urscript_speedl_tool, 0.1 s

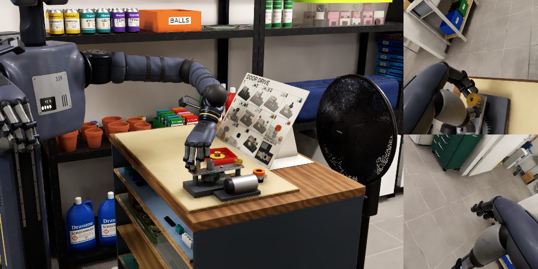R -373 284 910, 0 100 0, 82 0 -58, 96, tips 15 -12 123, 21 106 124, 4 106 125, -13 107 122, -28 104 102. L -17 496 1314, 0 100 0, 45 0 89, 18, tips 15 -30 124, 23 -64 125, 6 -64 125, -10 -42 56, -22 -42 51. Base. Camera 590, 0 29 96, 100 0 0

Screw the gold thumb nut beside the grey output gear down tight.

speedl(in_tool([0.000, 0.000, 0.000, 0.00, 0.00, 0.00]), a=5) # right
rq_move(0) # right
set_thumb([0.000, 0.000, 0.000]) # right
set_index([0.000, 0.000, 0.000]) # right
set_middle([0.000, 0.000, 0.000]) # right
set_ring([0.000, 0.000, 0.000]) # right
set_little([0.000, 0.000, 0.000]) # right
speedl(in_tool([0.000, 0.000, 0.000, 0.00, -0.01, 1.99]), a=5) # left
rq_move(246) # left
set_thumb([0.000, 0.000, 0.000]) # left
set_index([0.000, 0.000, 0.000]) # left
set_middle([0.000, 0.000, 0.000]) # left
set_ring([0.000, 0.000, 0.000]) # left
set_little([0.000, 0.000, 0.000]) # left
set_base([0.000, 0.000, 0.00])
